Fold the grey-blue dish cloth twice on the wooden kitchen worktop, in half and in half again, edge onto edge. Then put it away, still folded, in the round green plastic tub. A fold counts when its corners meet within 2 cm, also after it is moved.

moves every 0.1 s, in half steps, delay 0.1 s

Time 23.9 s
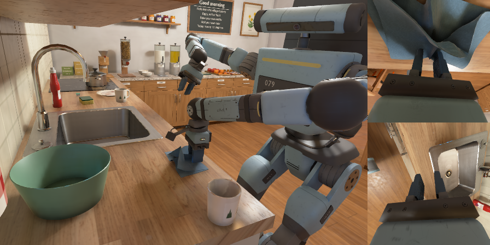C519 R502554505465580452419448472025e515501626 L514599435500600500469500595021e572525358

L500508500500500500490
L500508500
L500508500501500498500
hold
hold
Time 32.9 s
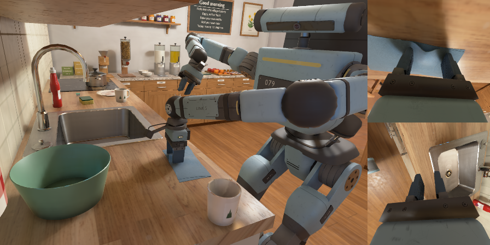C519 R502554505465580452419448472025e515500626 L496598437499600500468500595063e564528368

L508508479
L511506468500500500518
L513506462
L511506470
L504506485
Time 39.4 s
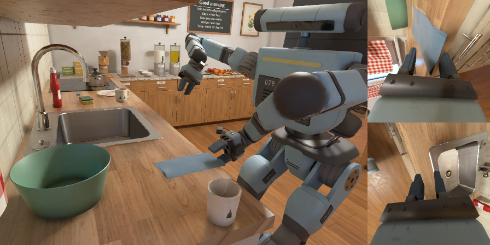C519 R501554505465580452419448472025e514500626 L528597436417536457532593516052e561524373

hold
L500500500500500500460
L500500500500500500460
L500500500500500500460
L500500500500500500460
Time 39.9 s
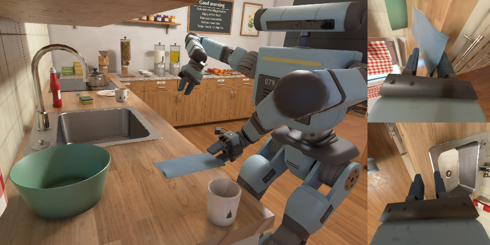C519 R502554505465580452419448472025e514500626 L528597436417536457532593516020e561525373

L500500500500500500480
hold
hold
hold
hold
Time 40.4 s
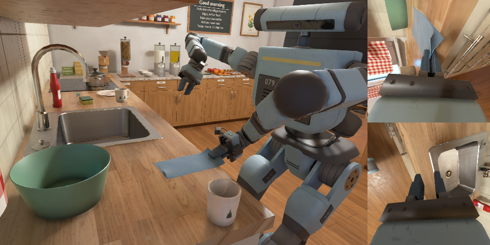C519 R501554505465580452419448472025e515500626 L528597436417536457532593516002e561525373

hold
L518486509505500491500
L536472519509500482500
L542466520512500479500
L539466517513500475500e516480480
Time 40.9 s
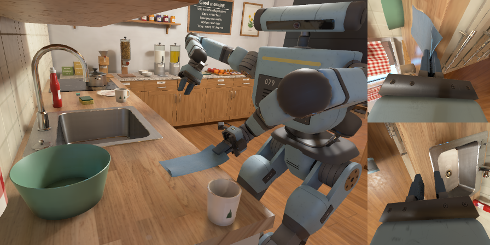C519 R502554505465580452419448472025e515500626 L535592439422548459542588522002e563523370

L531470515515500471500e519478478
L523472513515500469500e522482475
L522472510515500471500e522486473
L523474509517500471500e524488474
L518478509513500475500
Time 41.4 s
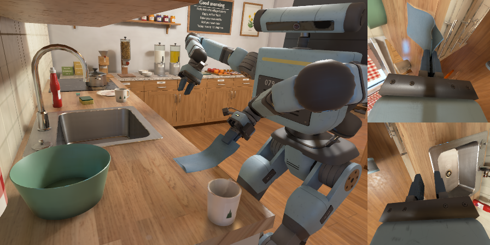C519 R502554505465580452419448472025e515500626 L542584442439573468565569533002e569518362

L512480508510500480500
L507488504505500489500
L502496501503500497500
hold
L500502500
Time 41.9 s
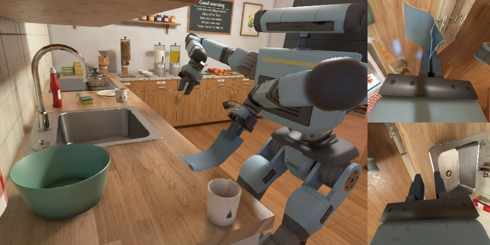C519 R502554505465580452419448472025e515500626 L544581443446580472571561536002e571517360

hold
hold
L509500505506500487500
L518498509513500475500
L518496509518500468500
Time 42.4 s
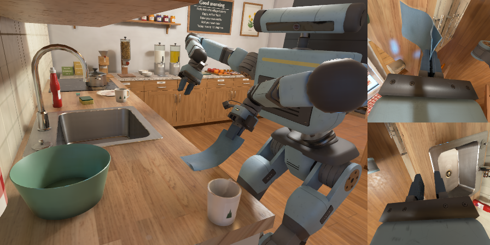C519 R501554505465580452419448472025e515501626 L546581444454585476576552539002e573518358

L513496506519500462500
L502496501520502458500
L493494496522502459500
L489492495522500460500e520512481
L487492494520500460500
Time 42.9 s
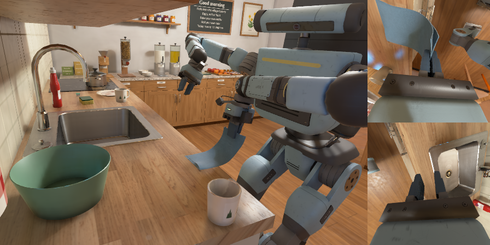C519 R501554505465580452419448472025e515500626 L546580445490599495589512545002e579521352

L479494492520502460500
L474496488522502460500
L473496486522500460500
L471494485520500460500
L465500484520500460500
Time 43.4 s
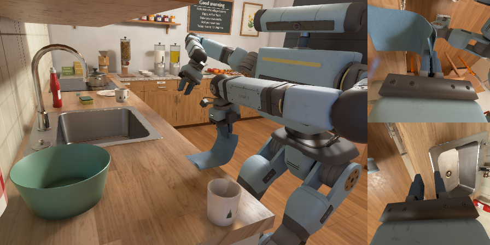C519 R502554505465580452419448472025e515500626 L539578441528595514585468542002e580529350

L457506482519500462500
L457510482516502467500
L465508484511500476500e482514518
L482504491506500487500e488504511
hold
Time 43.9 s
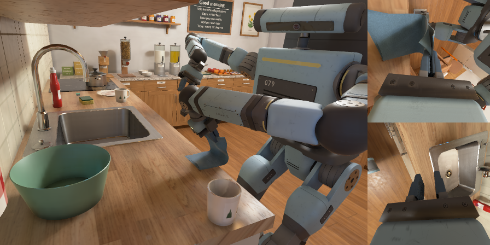C519 R501554505465580452419448472025e515501626 L530579437552581526573442536002e576535354

hold
hold
hold
hold
L496502499501500498500
L483512493504500495500
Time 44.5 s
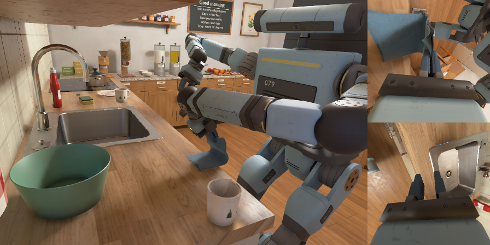C519 R501554505465580452419448472025e515501626 L530579437552581526573442536002e576535354

L470524487505500489500
L465532484506498487500
L463536485506498487500
L467540486505500489500
L472544488505500491500
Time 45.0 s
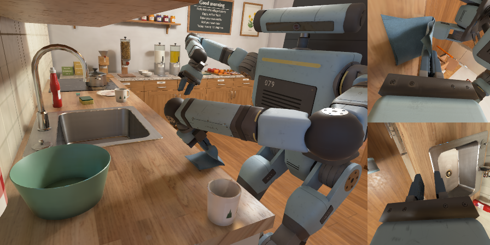C519 R501554505465580452419448472025e515501626 L522586434559575530567434533002e573541358

L480542490504500495500
L485534494e492508512
L492518498e493502509
L498506499e499502502
L501504498500500500500
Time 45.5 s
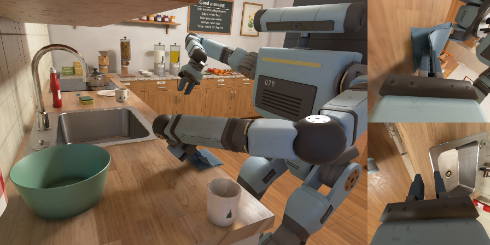C519 R501554505465580452419448472025e515500626 L517595432563571532564430531003e571546363

hold
L500502500
L499500502499500502516
hold
L500498500
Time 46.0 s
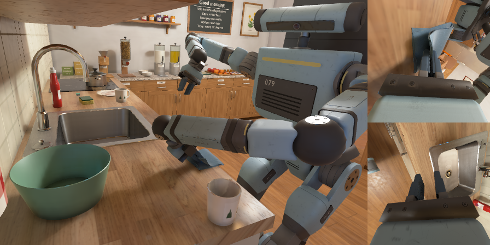C519 R502554505465580452419448472025e515500626 L517595432563571532564429531003e571546363

hold
hold
hold
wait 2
L482488491
L464474481497500503509
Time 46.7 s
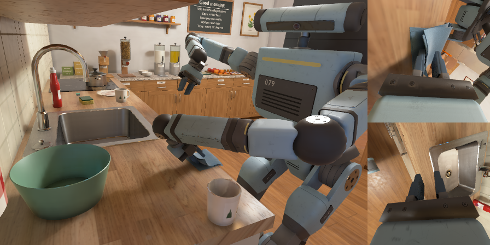C519 R502554505465580452419448472025e515500626 L517595431563571532564430531019e571546363

L459462482491500516500
L467458486486500527500
L482472491490500520500
hold
hold
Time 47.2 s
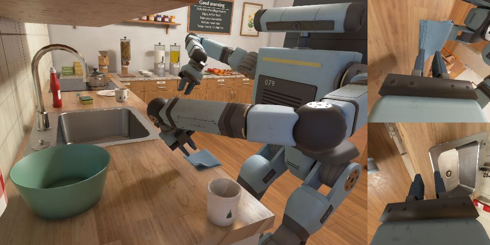C519 R502554505465580452419448472025e515500626 L508586427552581526573442536027e569539363

hold
hold
hold
L509500507494500513503e508484488
L516500511486500527505e515472477
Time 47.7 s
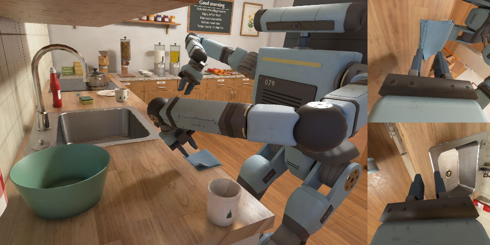C519 R502554505465580452419448472025e515500626 L508586427552581526573442536028e569539363

L523498515481502536500e520470473
L524498517480502540504e525470470
L524498517480502542500e522466473
Re500500500 L524500517479502544500
L525508515480500542500
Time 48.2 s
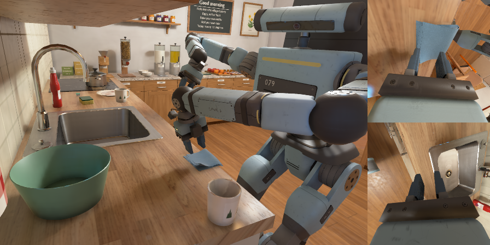C519 R502554505465580452419448472025e515501626 L515587432517598508589481542037e575528355

L521514514482500541500
L518528511483500537500
L512530510485500531500
L507530506491500518500
L503528503
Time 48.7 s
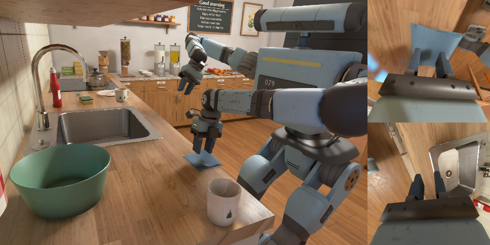C519 R501554505465580452419448472025e515500626 L520592435483598492589519542037e576527354

L498520499
L495508496
L491500495
L487498494
L485500494
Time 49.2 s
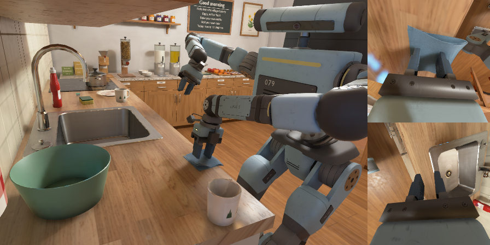C519 R502554505465580452419448472025e515500626 L519596435482598491589520542037e576528354

L487500494
hold
L498500499
hold
hold
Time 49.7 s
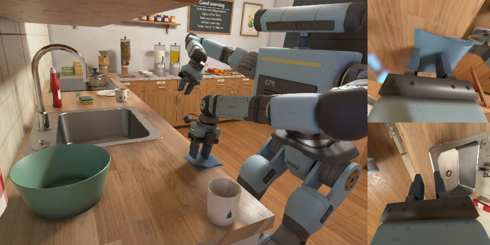C519 R501554505465580452419448472025e515500626 L516596434482598491589520542037e576528354

hold
L502498499500500500504
L506486493504500493500
L513474485508500486505
L520474473509500482500
L527484464510500480500
L523506465507500483500
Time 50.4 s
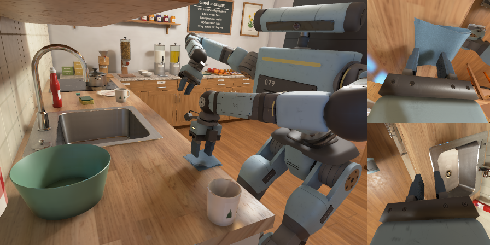C519 R501554505465580452419448472025e515500626 L519591430491600496590510543042e579527351

L514526473503500488500
L502532484
L494528492
L496516499
hold
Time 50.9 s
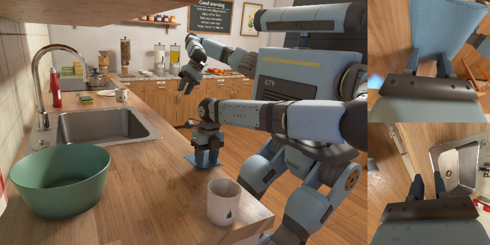C519 R501554505465580452419448472025e515500626 L522597424500600500590500543042e583531348

hold
hold
L500502500
L500506500
L500508500
L500508500
